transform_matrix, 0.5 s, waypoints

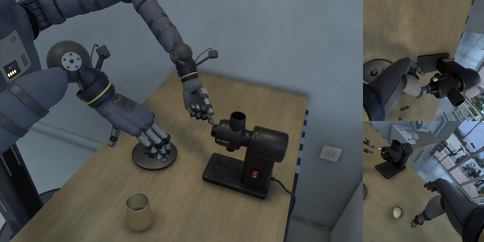R 568 -253 287, 0 0 -100, 100 0 0, 96, tips 15 -12 123, 21 106 124, 4 106 125, -13 107 122, -28 104 102. L 708 35 170, 50 -84 -20, -7 -27 96, 18, tips 15 -24 124, 15 -71 125, 7 -44 74, -10 -40 66, -22 -39 59. Base. Camera 730 -697 717, -12 78 -61, 99 17 1
right matrix: 0.000 1.000 0.000 0.568 1.000 0.000 0.001 -0.253 0.001 0.000 -1.000 0.287; gripper: 0.096; thumb: 0.015 -0.012 0.123; index: 0.021 0.106 0.124; middle: 0.004 0.106 0.125; ring: -0.013 0.107 0.122; little: -0.028 0.104 0.102
left matrix: 0.863 -0.067 0.501 0.708 0.467 -0.273 -0.841 0.035 0.193 0.960 -0.205 0.170; gripper: 0.018; thumb: 0.015 -0.024 0.124; index: 0.015 -0.071 0.125; middle: 0.007 -0.044 0.074; ring: -0.010 -0.040 0.066; little: -0.022 -0.039 0.059
base: 0.000 0.000 0.000

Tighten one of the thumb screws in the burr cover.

right matrix: 0.000 1.000 0.000 0.568 1.000 0.000 0.000 -0.252 0.000 0.000 -1.000 0.287
left matrix: 0.907 0.001 0.420 0.718 0.420 0.056 -0.906 0.032 -0.025 0.998 0.051 0.166; gripper: 0.008; thumb: 0.015 -0.032 0.124; index: 0.016 -0.062 0.125; little: -0.021 -0.039 0.059
